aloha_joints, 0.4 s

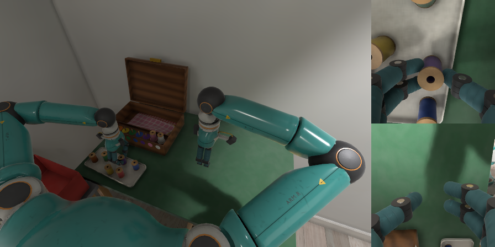R joints 132 80 -69 125 -63 97 85, 394 -180 962, 0 0 -100, -99 14 0, 24, tips 0 -21 146, 12 20 146, -12 20 147. L joints 120 80 -83 130 -82 81 67, 413 192 821, 1 1 -100, 99 -15 1, 18, tips 0 18 145, 12 -18 146, -12 -18 146. Torso joints 332. Base. Camera 1 -219 1479, 71 20 -68, 24 -97 -3
[2.086, 1.393, -1.446, 2.266, -1.439, 1.421, 1.174, 0.15, 0.000, 0.018, 0.145, 0.012, -0.018, 0.146, -0.012, -0.018, 0.146, 2.302, 1.400, -1.213, 2.175, -1.093, 1.701, 1.485, 0.19, 0.000, -0.021, 0.146, 0.012, 0.020, 0.146, -0.012, 0.020, 0.147, 0.332, 0.000, 0.000, 0.000]

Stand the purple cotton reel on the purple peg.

[2.125, 1.407, -1.411, 2.258, -1.378, 1.465, 1.163, 0.02, 0.000, 0.008, 0.141, 0.012, -0.009, 0.143, -0.012, -0.011, 0.144, 2.302, 1.401, -1.213, 2.175, -1.093, 1.701, 1.485, 0.19, 0.000, -0.021, 0.146, 0.012, 0.020, 0.147, -0.012, 0.020, 0.147, 0.332, 0.000, 0.000, 0.000]
